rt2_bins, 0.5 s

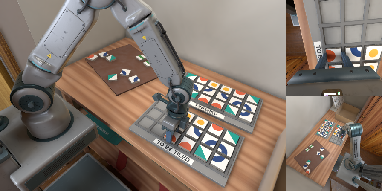R 339 -364 850, -1 1 -100, 100 6 -1, 47. Base. Camera -75 -561 1456, 57 47 -67, 64 -77 0

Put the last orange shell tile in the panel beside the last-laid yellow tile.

0 128 129 136 128 128 130 111 128 128 128
